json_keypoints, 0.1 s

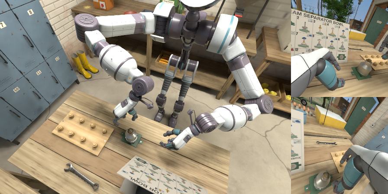R 707 -149 184, 3 4 -100, 68 -73 -1, 46, tips 21 14 150, 21 105 153, 9 54 92. L 679 82 93, -1 -70 -71, -100 1 0, 19, tips 21 -30 153, 22 -85 155, 9 -54 93. Base. Camera 1013 90 899, -56 -23 -79, -40 92 2
{"right": {"points": [703.1, -153.7, 304.3, 684.1, -124.9, 184.8, 729.0, -172.7, 184.1], "thumb": [21.3, 13.6, 150.5], "index": [21.2, 104.8, 153.2], "middle": [8.8, 54.3, 92.4]}, "left": {"points": [680.6, 165.9, 178.5, 659.8, 81.8, 93.1, 698.9, 81.3, 93.0], "thumb": [21.1, -30.3, 153.2], "index": [22.4, -85.4, 154.9], "middle": [8.8, -54.3, 92.7]}, "base": [0.0, 0.0, 0.000]}

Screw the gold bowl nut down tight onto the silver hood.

{"right": {"points": [679.0, -210.7, 322.5, 657.6, -171.9, 204.2, 718.1, -222.3, 202.9], "thumb": [23.3, 1.6, 153.5], "index": [21.2, 113.8, 155.2], "middle": [8.8, 54.3, 92.6]}, "left": {"points": [680.1, 164.4, 178.9, 659.3, 80.5, 93.4, 698.5, 80.0, 93.3], "thumb": [21.2, -30.2, 153.2], "index": [22.2, -85.2, 154.8], "middle": [8.8, -54.2, 92.8]}, "base": [0.0, -0.1, 0.000]}
